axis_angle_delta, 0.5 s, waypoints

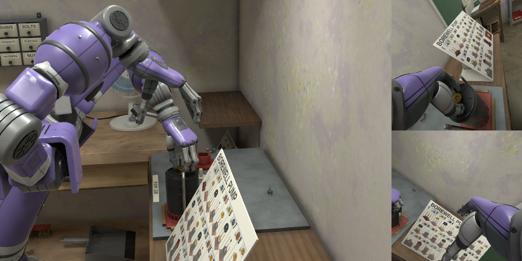R 378 -243 393, 0 0 -100, 100 0 0, 96, tips 15 -12 123, 21 106 124, 4 106 125, -13 107 122. L 418 16 163, 0 1 -100, -63 77 1, 29, tips 15 -25 124, 24 -69 125, 7 -69 125, -10 -41 66. Base. Camera 344 -1233 707, 9 94 -33, 99 -10 -3

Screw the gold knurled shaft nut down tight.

right position: 0.0 0.0 0.0; rotation: 0.63 -0.77 -0.03 0.1
left position: 0.1 0.0 0.0; rotation: 0.00 0.00 1.00 54.3; thumb: 0.1 0.0 0.0; index: 0.0 0.0 0.0; middle: 0.0 0.0 -0.1; ring: 0.0 0.0 0.0
base: 0.0 0.0 0.0
